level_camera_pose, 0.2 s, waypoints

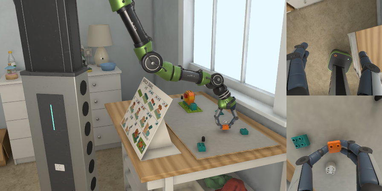R 398 591 1310, -6 99 -15, -99 -5 11, 25, tips 0 -20 143, 12 22 146, -12 22 146. L -448 353 1764, -5 98 21, 100 6 -6, 126, tips 0 75 145, 12 -74 147, -12 -74 147. Base. Camera 634, -1 30 95, 100 4 0
R600648578494599485401495511025t500500500i500500500m500500500 L388588691495598521600506494126t500500500i500500500m500500500 B500500500

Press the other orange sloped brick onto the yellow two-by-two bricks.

R600640589494599485400495508010t500523491i500479492m500479492 L388588691495598520600506494126
